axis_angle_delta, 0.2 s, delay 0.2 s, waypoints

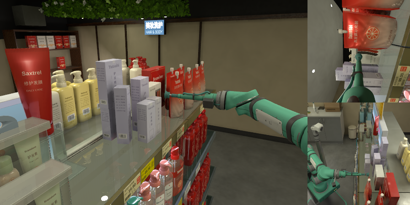R 645 173 1420, 70 71 -2, 15 -18 -97, 40. Camera -137 479 1652, 91 -29 -30, -31 -95 -1

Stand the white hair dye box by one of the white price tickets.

position: 0.1 0.1 0.0; rotation: 0.66 -0.75 0.03 0.6
